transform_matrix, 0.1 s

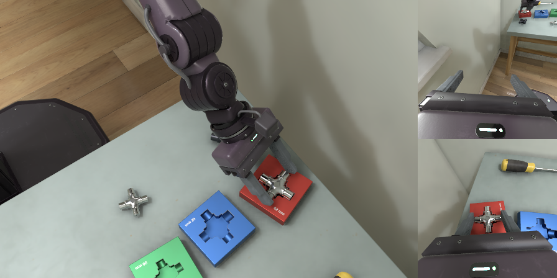R 392 -668 37, 20 -63 -75, -95 -31 0, 61. L 394 53 187, 41 -70 -59, -91 -35 -22, 110. Camera 139 -872 742, 26 42 -87, 82 -57 -3
right matrix: 0.229 -0.952 0.203 0.392 -0.710 -0.306 -0.634 -0.668 0.666 0.001 -0.746 0.037; gripper: 0.061
left matrix: 0.053 -0.911 0.408 0.394 -0.629 -0.348 -0.695 0.053 0.776 -0.219 -0.592 0.187; gripper: 0.110

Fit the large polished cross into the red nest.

right matrix: 0.229 -0.952 0.204 0.392 -0.709 -0.307 -0.635 -0.668 0.667 0.000 -0.745 0.036; gripper: 0.051
left matrix: 0.053 -0.911 0.409 0.394 -0.628 -0.348 -0.696 0.054 0.776 -0.220 -0.591 0.187
